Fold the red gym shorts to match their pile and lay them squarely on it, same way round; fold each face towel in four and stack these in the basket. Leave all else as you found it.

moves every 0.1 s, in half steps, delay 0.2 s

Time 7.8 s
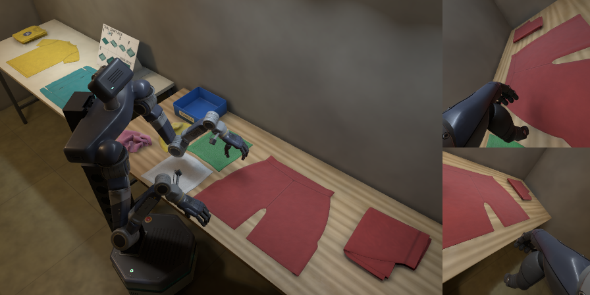C544 R459834496500600500597500475058t515510624i521584626m504583625r488583622l473584610e386837473 L505839587500600500403500522061t515490625i521415626m504412625r488415622l473414610e428842612

R495506559500514500500t500501500i500499500e546498510 L546506529498510499500t500503500i500501500m500503500
R495506561500514500500t500507499i500496499m500496500 L548506530498512499500m500503500
R496506562500516500500t500496500i500501500m500499500e558490508 L546508529501512498500
R497506560500514500500e574442461 L543508526501510498500
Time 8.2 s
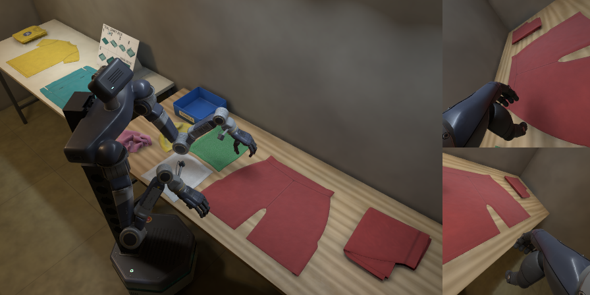C544 R458835507500600500594500466051t515515624i521581626m504582625r488582622l472584609e396837475 L514840593499600500404499529051t515484624i521420625m504417625r488418622l472417609e434838614

R497508556500514500500e595390424 L539508522498510499500
R496510553500514500500t500498500e609370443 L539510522498512499500
R495514559502514501500e611380486 L540512522501512498500
R496518568502514501500e608402524 L538514523501512498500
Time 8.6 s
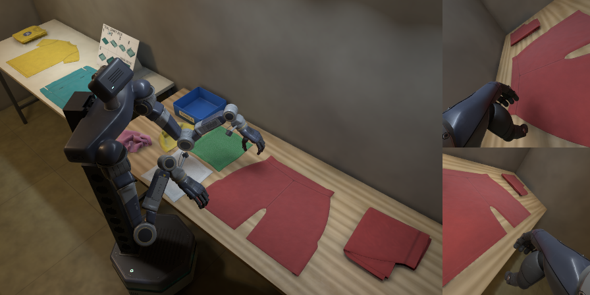C544 R458837520501600499590499456054t515512624i521581626m504581625r488582622l472584609e416817465 L524843598499600499407500538054t515487625i521419625m504418625r488418622l472417609e439835617

R497522571502514501500e595426551 L537516521500512500500
R496526568502514501500e578452566 L536514518498512499500
R495530566502512501500e560474571 L531514514499512497500
R495532559501512498500e549480566 L526516511501512498500
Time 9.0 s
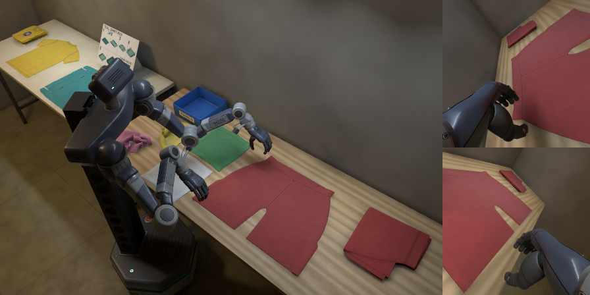C544 R457841534500600499585500447054t515512624i521581626m504581625r488582622l472584609e438800475 L534846603499600500411499546054t515487625i521419625m504418625r488418622l472417609e445830619

R495534550501512498500e540478562 L525518509501510498500
R495536541502510501500e529482552 L523522508500508500500
R495536531502510501500e521486542 L519528506500506500500
R497536523500508500500e516488538 L517532506501506498500
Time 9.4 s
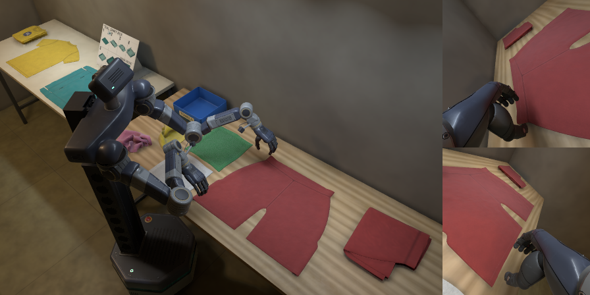C544 R456849547500600499579499439054t515512624i521581626m504581625r488582622l472584609e447796489 L540851606500600500416500554054t515487625i521419625m504418625r488418622l472417609e448826621

R497534516500506500500e512490527 L514536504501506498500
R495534511e510486522 L512536503500504500500
R497536507500504500500e507494518 L511534500500504500500
R498534504e501508512 L509530500499504497500
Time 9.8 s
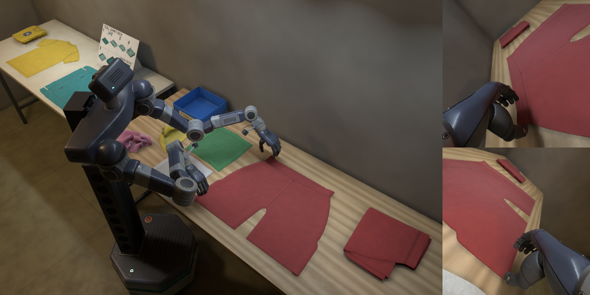C544 R456858552500600500576500435054t515512624i521581626m504581625r488582622l472584609e450793496 L544859607500600500418500558054t515487625i521419625m504418625r488418622l472417609e450825622

R497532503502502501500e498514505 L506528501499504497500
R496522500 L502518501500502500500
hold
R498500499
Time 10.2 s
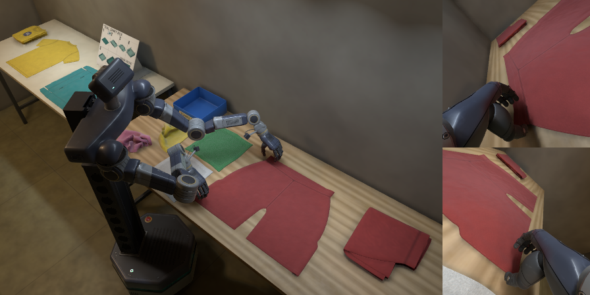C544 R456865553499600500574500433054t515512624i521581626m504581625r488582622l472584609e450795498 L546866607500600500420500560054t515487625i521419625m504418625r488418622l472417609e451823622

hold
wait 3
R496498498 L497496497
hold
L496498498
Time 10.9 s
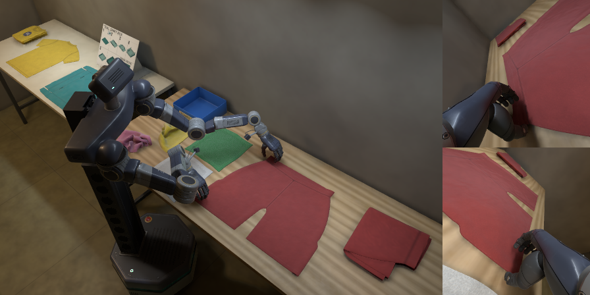C544 R455865553499600500575500433054t515512624i521581626m504581625r488582622l472584609e450795498 L547865607500600500420500560054t515487625i521419625m504418625r488418622l472417609e451823622

hold
hold
R498504499 L497502501
R498508499 L497506501
R498512499 L497510501
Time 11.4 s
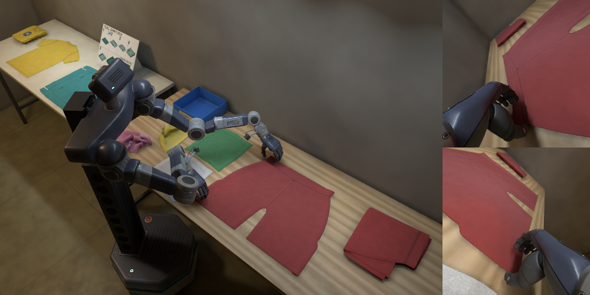C544 R455866553500600500574500433054t515512624i521581626m504581625r488582622l472584609e450796498 L546866607500600500420500560054t515487625i521419625m504418625r488418622l472417609e451824622

R498514499 L497514501
R498514499 L497514501
R498514499 L497514501
R498512499 L497512501
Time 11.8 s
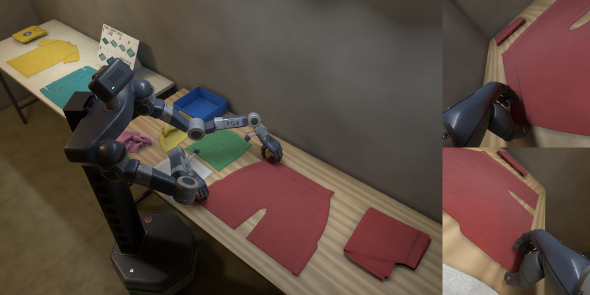C544 R455869553499600500575500433054t515512624i521581626m504581625r488582622l472584609e450797499 L546869607500600500420500560054t515487625i521419625m504418625r488418622l472417609e451824622

R498508499 L497508501
R498504499
L496502500
hold
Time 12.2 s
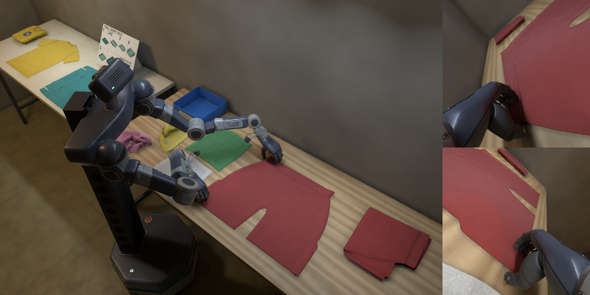C544 R456871553500600500574500433054t515512624i521581626m504581625r488582622l472584609e449798499 L546871608500600499420500560054t515487625i521419625m504418625r488418622l472417609e450824622

hold
Rt500504500i500496500m500496500r500496500l500494500 Lt500496500i500504500m500504500r500504500l500506500
R498502499t500505500i500495500m500495500r500495500 Lt500495500i500505500m500505500r500505500l500507500
Rt500505500r500495500l500493500 Li500505500r500505500l500506500
Rt500504500i500495500m500495500r500495500l500494500 Lt500496500i500505500m500505500r500505500l500506500
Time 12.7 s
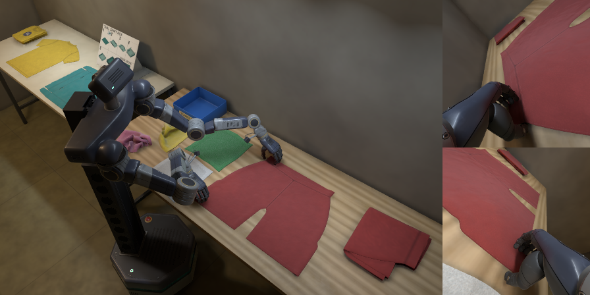C544 R456871553500600500574500433049t515515624i521579626m504579625r488579622l472580609e449798499 L546871608500600499420501560049t515485625i521421625m504420625r488421622l472421609e450824622

R497502501500500500500t500504500i500494500m500495500r500495500l500494500 Lt500496500i500505500m500505500r500505500l500506500
Rt500504500m500495500r500495500l500494500 Lt500496500i500505500r500505500l500506500
Rt500504500i500494500m500495500r500495500l500494500 Lt500495500i500505500m500505500r500505500l500505500
Rt500504500i500494500m500495500r500495500l500495500 Lt500495500i500506500m500505500r500505500l500505500
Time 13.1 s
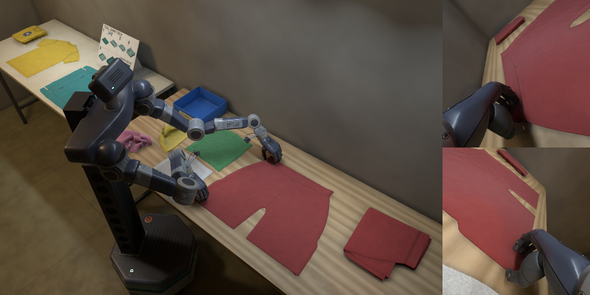C544 R456871552500600499574499433040t515519624i521574626m504574625r488573622l472573609e449798499 L546871608500600499420501560041t515481625i521425626m504425625r488427622l472429609e450824622

Rt500504500i500493500m500495500r500495500l500495500 Lt500495500i500506500m500505500r500505500l500505500
Rt500504500i500493499m500495500r500495500l500495500 L497504501t499495500i500506500m500505500r500505500l500505500
Rt500505500i500492499m500495500r500495500l500495500 Lt499494500i500507500m500505500r500505500l500505500
Rt500505500i500493499m500495500r500495500l500495500 Lt499494499i500507499m500505500r500505500l500505500
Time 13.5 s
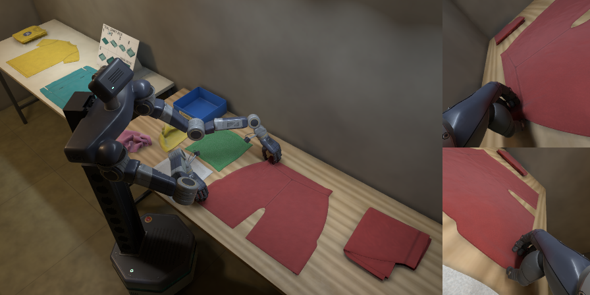C544 R456871552500600499574499433030t515524624i521569626m504569625r488567622l472566609e449798499 L547871607501600499420501560031t516476625i521430626m504429625r488433622l472435609e450824622

Rt500505500i500494500m500495500r500495500l500496500 Lt500494499i500507499m500505500r500505500l500504500
Rt500505500i500495500m500495500r500495500l500496500 Lt500494500i500507500m500505500r500505500l501504500
Rt500505500i500494500m500495500r500495500l501496500 Lm500505500r500505500l501504500
Rt500505500i500493500m500495500r500494500l501495500 Lt500496500i500506500m500505500r500505500l500504500
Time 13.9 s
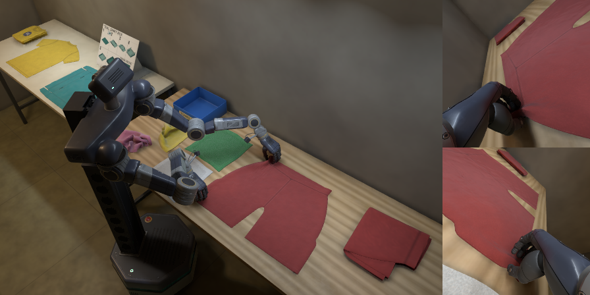C544 R456871552500600499574499433019t515529625i521564626m504563625r488561622l472560609e449798499 L547871608501600499420501560019t515470624i521436626m504435625r488439622l472440609e450824622

Rt499505500i500493500m500495500r500494500l500496500 L496504500t500494499i500508499m500505500r500505500l500504500
Rt499506500i500492499m500495500r500494500l500496500 Lt500493499i500508499m500505500r500505500l500504500
Rt500506500i499491499m500495500r500494500l500496500 Li500508499m499505500r500506500l500504500
Rt500506500i499491499m500495500r500494500l500496500 Lt499495500i499507499m499505500r500506500l500505500
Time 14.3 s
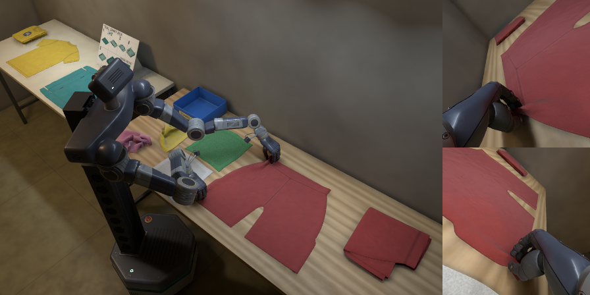C544 R456871552500600500574499433008t515535625i522558627m504557626r488554622l472555609e449798499 L547871607501600499420501560008t516465624i522442626m505441625r488445622l472445609e450824622

Rt500507500m500495500r500495500l500495500 Lt499495500i499507499m500505500r500506500l500505500
Rt500508499i500497498m500494499 Lt499498500i499502499m500506500
Rm500494499 Lt500498499m500506499
Rt500506498i500494498m500498499 Lm500507499
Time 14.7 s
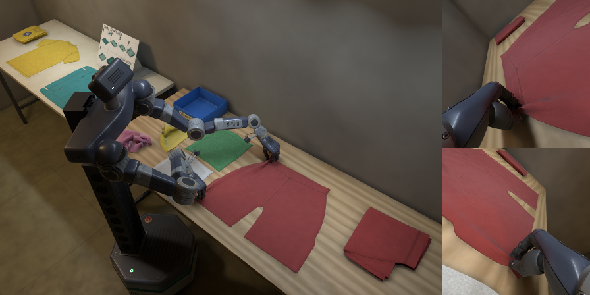C544 R456871553500600500574500433002t515537626i521554627m504553626r487548622l472550609e449798499 L547870607501600499420501560005t515465626i521445626m504445626r487452622l472451609e450824622

Rt501517494i499487497m500496498 Lt501483495i500509497m501504497
Rt503528488i498482494m500493496 Lt502472490i499515495m501506496
Rt504536483i497479491m501490495 Lt504464484i499520492m501508495
hold
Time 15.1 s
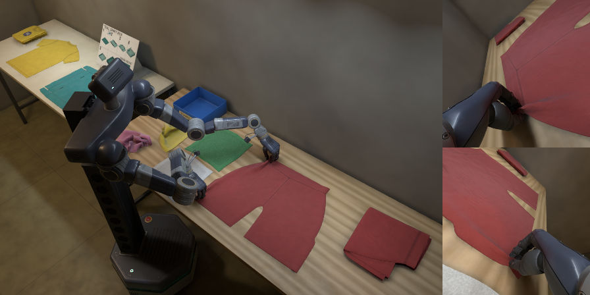C544 R456871553500600500574500433000t515538626i522553626m504553626r488547622l472549609e449798499 L547871607501600499420501560002t516463625i521446626m504446626r488453622l472451609e450824622

Ri497479491
R498506499 L497506501t505466484
hold
Rt504537482
hold
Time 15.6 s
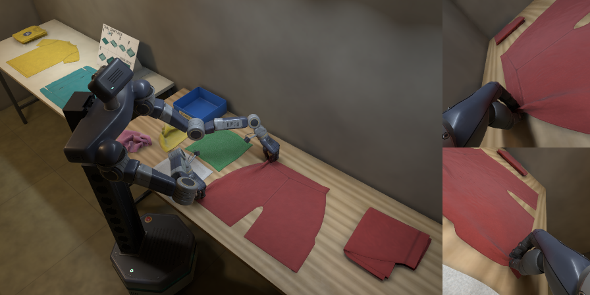C544 R456871552500600500574500433000t515538626i522552626m505552626r488547622l472549609e449798499 L546871607500600499420501560001t514462625i517445626m504446625r488453622l472451609e450824622

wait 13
R498496499 L497500501
R498488499 L497492501
R499478497e503484497 L500484500
R500470496e504478495 L501476498
R502466496 L502472496i503521491
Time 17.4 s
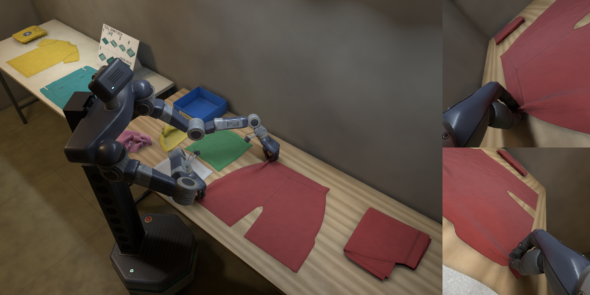C544 R456869552500600500574500433000t515538626i522552626m505552626r488547622l472549609e450797498 L546870607500600500420500560001t514462625i517445626m504446625r488453622l472451609e451824622

R502462495 L502470496m500509495
R505460494 L504468495
R506458492e506460487 L505468494
R509454489502500501500e507440490 L505468494502500501500
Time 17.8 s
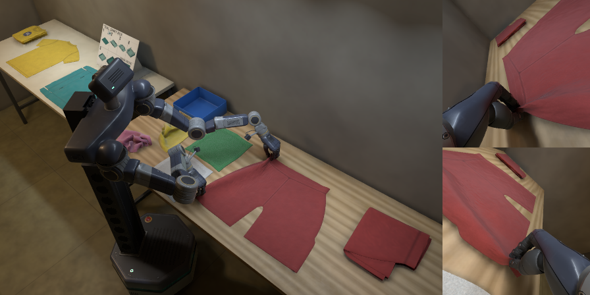C544 R457861551500600500574500433000t515538626i522552626m505552626r488547622l472549609e450793496 L547864607500600500420500560001t515462625i519445626m503447625r488453622l472451609e452822622

R512452488503500503500e504432482 L505468494503500503500m502509496
R513452486503500503500e499436478 L506468492503500503500
R514450484503500503500e494448473 L509468489503500503500
R514452484503500503500e489462471 L509470489503500503500
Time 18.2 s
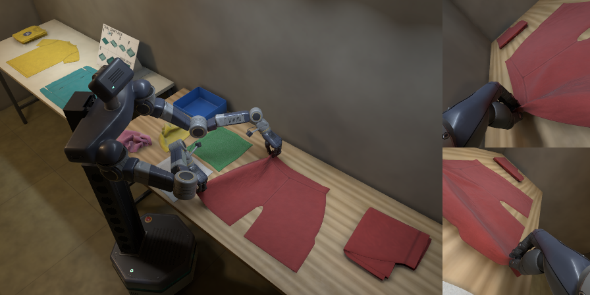C544 R460850549498600501574502433000t515538626i522552626m505552626r488547622l472549609e451779493 L549857605498600501420498560001t515462625i519445626m504447625r488453622l472451609e455818621

R517454481503500503500e486466467 L509470489503500503500
R517456481503500503500e485458474 L508474488503500503500
R517458481e485446476 L509472489
R516462483504500502500e483456479 L509476491502500501500
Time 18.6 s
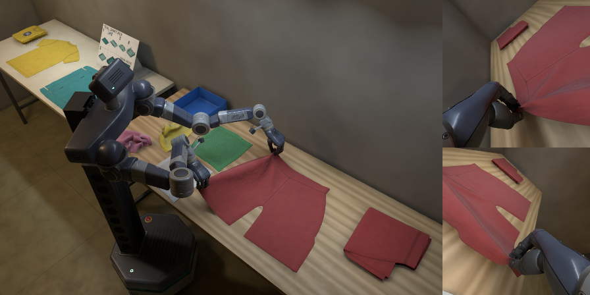C544 R464841545496600503574505433000t515538626i522552626m505552626r488547622l472549609e448769486 L552851603495600503420494560001t515462625i519445626m505447625r488453622l472451609e459811620

R515466485 L507480490503500503500
R513470486501500503500 L506482492
R510476487 L505486494
R505486494
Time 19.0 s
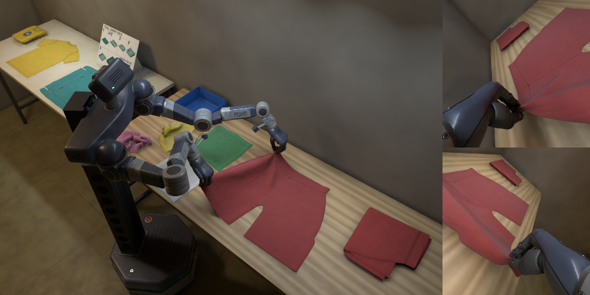C544 R468833542494600505574508433000t515538626i522552626m505552626r488547622l472549609e445762481 L554847601493600505420492560001t515462625i519445626m505447625r488453622l472451609e462804619

hold
L496498500
hold
hold
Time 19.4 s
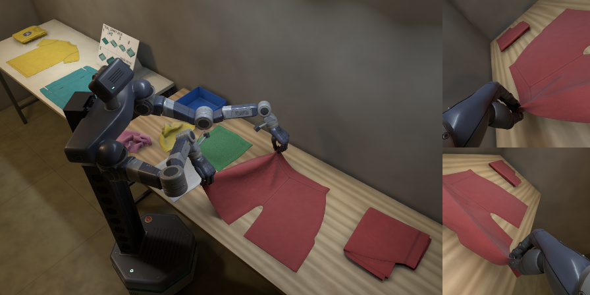C544 R469830541494600505574508433000t515538626i522552626m505552626r488547622l472549609e444761481 L555845600493600505420492560001t515462625i519445626m505447625r488453622l472451609e463803619

hold
hold
hold
L495498502
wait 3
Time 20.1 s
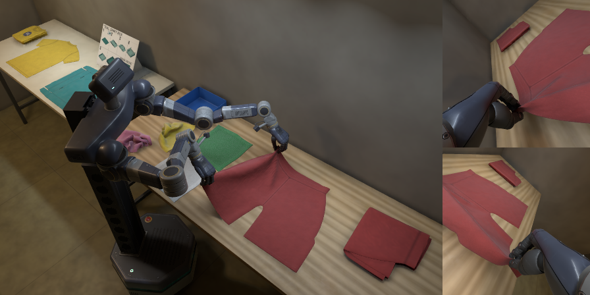C544 R469830541494600505574508433000t515538626i522552626m505552626r488547622l472549609e444762481 L555846600493600505420492560001t515462625i519445626m505447625r488453622l472451609e463803619

hold
B503498500
B511492500
B523484500
R503502493502500501500 B533477501
B540472501
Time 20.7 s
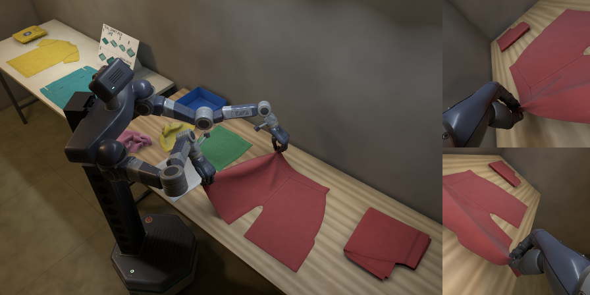C544 R471830539494600505574508433000t515538626i522552626m505552626r488547622l472549609e449762477 L557845599494600504420492560001t515462625i519445626m505447625r488453622l472451609e467803615

L502500495502500501500 B543470500
B542471500
B536474501
L491494505 B528480501
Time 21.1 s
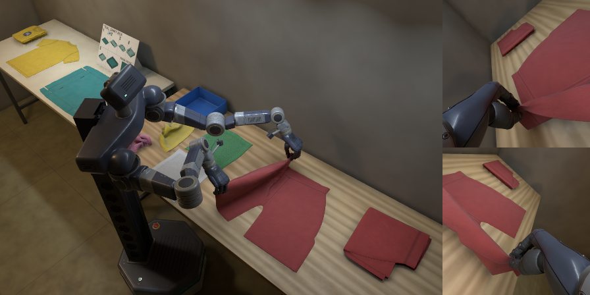C544 R489831523493600506574509433000t515538626i522552626m505552626r488547622l472549609e466762461 L574846583493600505420491560001t515462625i519445626m505447625r488453622l472451609e484803600

B518488500
hold
hold
hold
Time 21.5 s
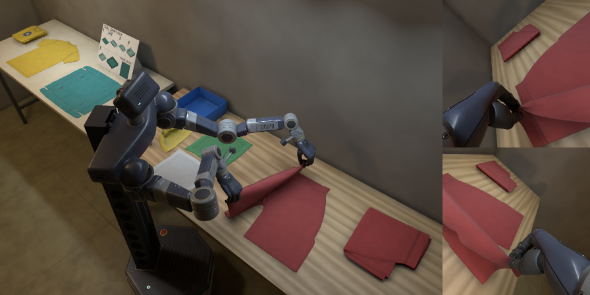C544 R499831514493600506574509434000t515538626i522552626m505552626r488547622l472549609e474761454 L584846574493600505420491560001t515462625i519445626m505447625r488453622l472451609e492803593

hold
hold
hold
hold
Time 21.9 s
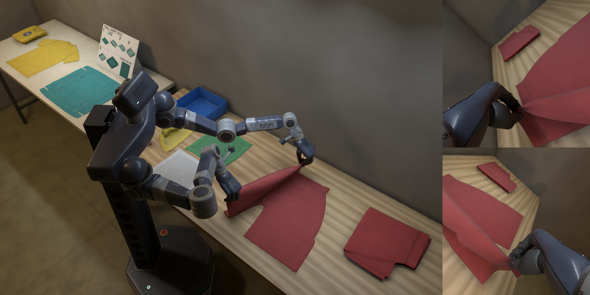C544 R497830516494600505574508434000t515538626i522552626m505552626r488547622l472549609e473762455 L583845576493600505420492560001t515462625i519445626m505447625r488453622l472451609e491803593

hold
hold
hold
hold
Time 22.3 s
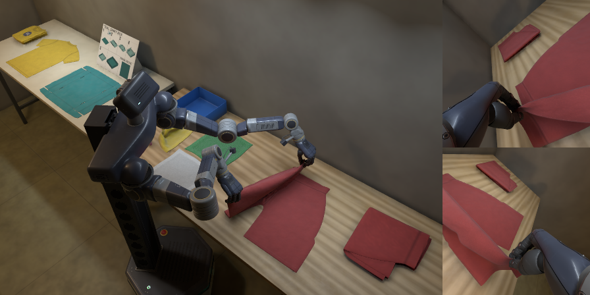C544 R498830515493600506574509434000t515538626i522552626m505552626r488547622l472549609e473762455 L584845575493600505420491560001t515462625i519445626m505447625r488453622l472451609e491803593

hold
hold
hold
hold
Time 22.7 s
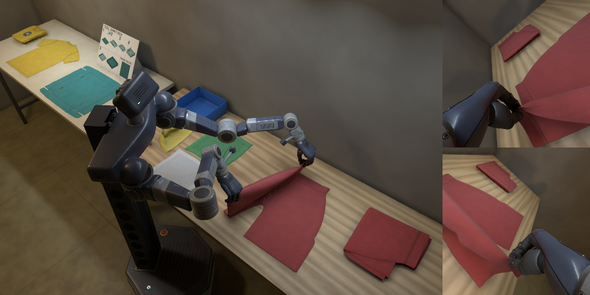C544 R498830515493600506574509434000t515538626i522552626m505552626r488547622l472549609e473762455 L583846575493600505420491560001t515462625i519445626m505447625r488453622l472451609e491803593

hold
L493498501 B501499500
L491498505 B503498500
L491498505 B504498500
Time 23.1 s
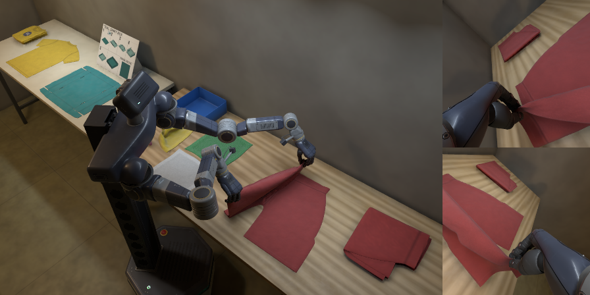C544 R498830515493600506574509434000t515538626i522552626m505552626r488547622l472549609e473762454 L583845575493600505420492560001t515462625i519445626m505447625r488453622l472451609e491803593

L491498505 B504497500
L488500508 B504496500
L486498511 B506496500
L484496511 B507496500
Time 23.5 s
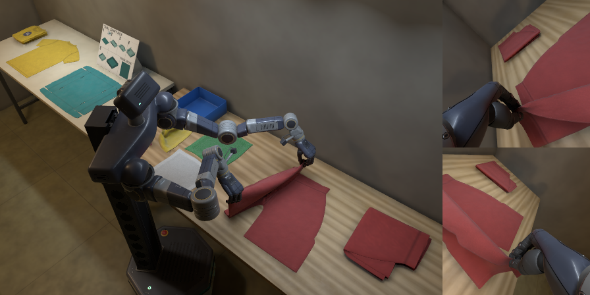C544 R499830514493600505574509434000t515538626i522552626m505552626r488547622l472549609e475762453 L583845575493600505420492560001t515462625i519445626m505447625r488453622l472451609e492806592

L486498511 B507495500
L484500512 B507494500
L481498513 B509494500
L478498514 B510494500
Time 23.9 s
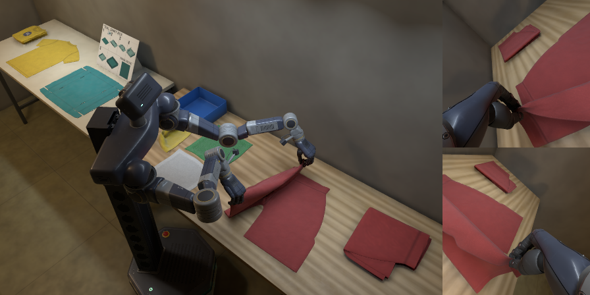C544 R502830511493600505574509434000t515538626i522552626m505552626r488547622l472549609e478762450 L583846575493600505420492560001t515462625i519445626m505447625r488453622l472451609e493810591

L479498517 B510493500
L479498517 B510493500
L477498516 B511492500
L477498518 B511492500
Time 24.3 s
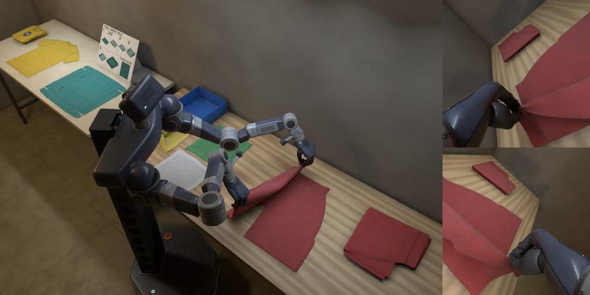C544 R506830508493600505574509434000t515538626i522552626m505552626r488547622l472549609e482762447 L583845575493600505420492560001t515462625i519445626m505447625r488453622l472451609e494815589

L476498520 B512492500
L476498520 B512492500
L475498522 B513491500
L475498522 B513491501
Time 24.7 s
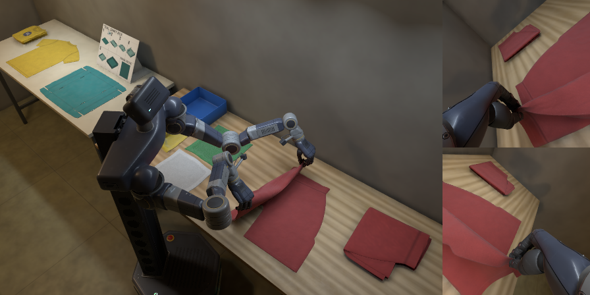C544 R511830504493600506574509434000t515538626i522552626m505552626r488547622l472549609e487762443 L583845575493600505420492560001t515462625i519445626m505447625r488453622l472451609e496819587

L473498521 B513490501
L473498521 B513490500
L473498521 B514491500
L473498521 B514491500
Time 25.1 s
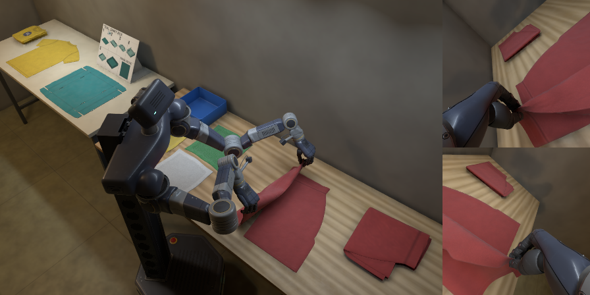C544 R516830499493600505574509434000t515538626i522552626m505552626r488547622l472549609e492762438 L583845575493600505420492560001t515462625i519445626m505447625r488453622l472451609e498824584

L473500525 B514490500
L474498524 B514490500
L473498521 B513491500
L473498521 B513491500
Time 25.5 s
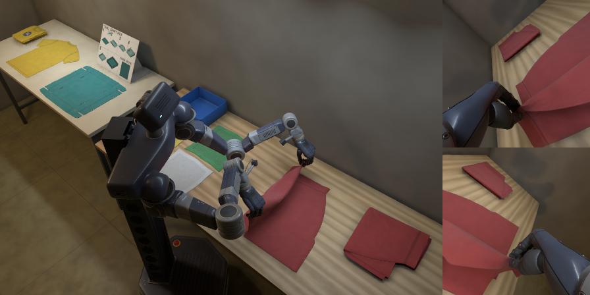C544 R522830493493600505574509434000t515538626i522552626m505552626r488547622l472549609e498762433 L583845576493600505420492560001t515462625i519445626m505447625r488453622l472451609e500827581

L473498521 B513491500
L475498522 B513491500
L478498521 B513491500
L476498520 B513491500
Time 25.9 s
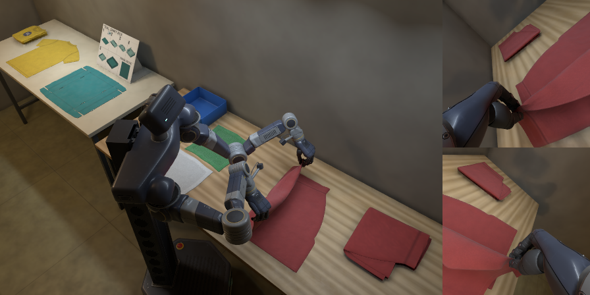C544 R527830489493600505574509434000t515538626i522552626m505552626r488547622l472549609e503762428 L583845576493600505420492560001t515462625i519445626m505447625r488453622l472451609e503830577

L477498518 B512491500
L477498518 B511492500
L477498518 B511493500
L479498517 B510493500
